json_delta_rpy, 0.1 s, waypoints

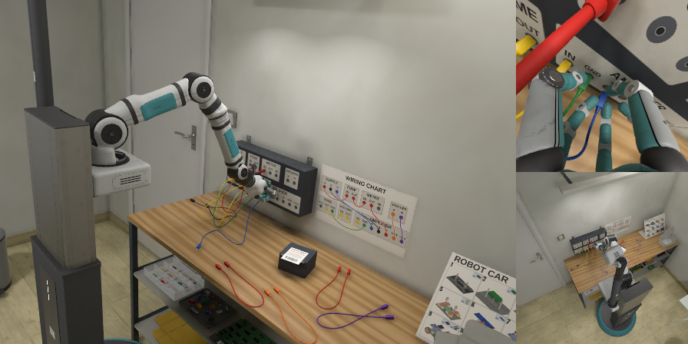R 784 -78 931, 77 0 -63, -19 -95 -24, 49, tips 0 -49 147, 23 -8 146, 21 30 147, 1 11 144, -8 -9 146. Base. Camera -532 -1284 1688, 68 65 -34, 72 -69 9

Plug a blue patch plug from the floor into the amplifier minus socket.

{"arm": {"position": {"x": 4.5, "y": 0.2, "z": 0.3}, "rotation": {"roll": 0.0, "pitch": -0.1, "yaw": 0.0}, "grip": 0.21, "index": {"index_x": -0.1, "index_y": 0.1, "index_z": 0.0}, "middle": {"middle_x": 0.0, "middle_y": 0.1, "middle_z": -0.1}, "ring": {"ring_x": -3.3, "ring_y": -11.5, "ring_z": -4.3}, "little": {"little_x": 7.4, "little_y": 11.3, "little_z": -5.7}}, "base": {"forward": 0.0, "left": -0.6, "turn_left": 0.0}}
